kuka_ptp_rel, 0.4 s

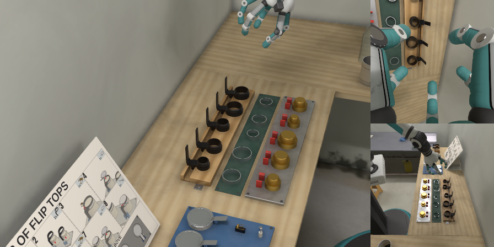R joints 29 4 122 28 31 15, 547 -196 1163, 49 0 -87, 38 -90 21, 91, tips 0 -60 147, 48 -16 147, 29 41 147, -29 41 147, -48 -16 147. Torso joints 769. Camera 690 1138 1834, 4 -80 -60, -100 -2 -4

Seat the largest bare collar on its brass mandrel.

PTP_REL {A1 -0.29, A2 8.98, A3 -7.39, A4 -8.29, A5 0.79, A6 -7.65}
GRIP(68.9)
SET_thumb({thumb_x 0.0, thumb_y 11.6, thumb_z 0.0})
SET_index({index_x -5.3, index_y 1.1, index_z 0.1})
SET_middle({middle_x -1.9, middle_y -3.8, middle_z 0.1})
SET_ring({ring_x 1.9, ring_y -3.8, ring_z 0.1})
SET_little({little_x 4.6, little_y 1.1, little_z 0.1})
